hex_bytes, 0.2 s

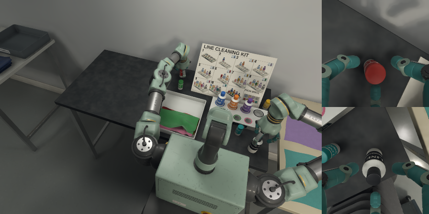R 474 830 513, 1 100 0, 15 0 -99, 60, tips 0 -38 146, 33 19 146, -33 19 147. L 149 891 1082, 12 91 39, 76 -33 56, 55, tips 0 36 147, 31 -18 146, -31 -17 146. Base. Camera 946, 0 76 65, 100 0 0

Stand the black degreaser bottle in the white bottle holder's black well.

8068028BE80080080094A8008008008008008008008008008008008008008008009AF800800800800800800800800800800800800
